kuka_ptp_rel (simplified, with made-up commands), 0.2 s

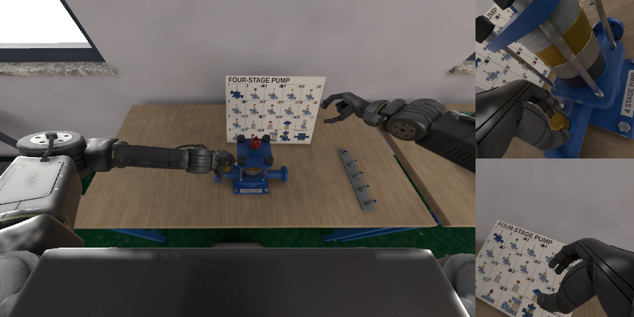R joints 78 87 -86 120 68 -21 51, 517 -284 1092, 30 50 -81, 94 0 34, 38, tips 13 14 104, 20 65 105, 5 64 105, -8 34 55, -17 33 50. L joints 71 40 -105 120 29 -55 66, 427 41 890, 0 0 -100, -82 58 0, 23, tips 13 -21 104, 20 -56 105, 6 -57 105, -8 -33 56, -18 -33 50. Torso joints 783. Base. Head 0 57. Camera 123 -3 1439, 54 0 -84, 0 -100 0

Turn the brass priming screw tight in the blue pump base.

R: PTP_REL {A1 -0.04, A2 0.11, A3 -0.05, A4 -0.06, A5 0.31, A6 0.17, A7 -0.34}
R: GRIP(38.4)
L: PTP_REL {A1 10.47, A2 -2.17, A3 -10.81, A4 -5.22, A5 19.57, A6 17.57, A7 -26.62}
L: GRIP(3.6)
L: SET_thumb({thumb_x 1.9, thumb_y -17.5, thumb_z -6.2})
L: SET_index({index_x -1.7, index_y 8.1, index_z -2.8})
L: SET_middle({middle_x -1.0, middle_y 8.6, middle_z -3.0})
L: SET_ring({ring_x 0.1, ring_y 0.2, ring_z -1.8})
L: SET_little({little_x 0.8, little_y 0.0, little_z -1.8})
